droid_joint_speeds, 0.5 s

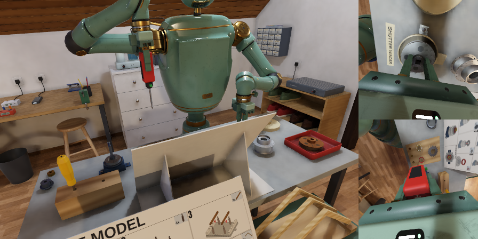R joints 111 81 -73 135 -120 143 -87, 283 -331 377, 1 0 -100, 100 0 1, 42. L joints 38 27 -65 119 92 -133 33, 318 93 52, 0 0 -100, 100 -1 0, 29. Torso joints 381. Base. Camera 1035 -496 516, -85 31 -43, 38 92 -6

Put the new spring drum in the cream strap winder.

[0.00, 0.00, 0.00, 0.00, 0.00, 0.00, 0.00, 0.71, -0.06, -0.01, 0.01, -0.05, -0.12, 0.07, -0.11, 1.00, 0.000, 0.000, 0.000, 0.000]
